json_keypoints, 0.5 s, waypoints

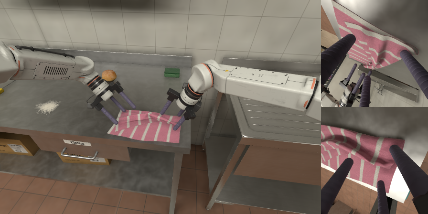R 643 31 923, 5 41 -91, 79 -57 -21, 82. L 649 246 920, -14 -64 -76, 79 38 -47, 99. Camera 139 12 1417, 75 11 -65, 14 -99 0
{"right": {"points": [636.3, -18.0, 1032.1, 602.3, 60.8, 933.9, 683.4, 2.2, 912.1]}, "left": {"points": [666.4, 322.4, 1011.0, 696.6, 268.7, 891.9, 602.1, 222.8, 948.5]}}

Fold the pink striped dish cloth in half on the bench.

{"right": {"points": [659.1, -46.3, 1013.2, 597.2, 52.2, 949.5, 686.2, 8.7, 895.6]}, "left": {"points": [667.1, 322.1, 1007.5, 696.0, 268.4, 888.1, 601.7, 222.5, 946.0]}}
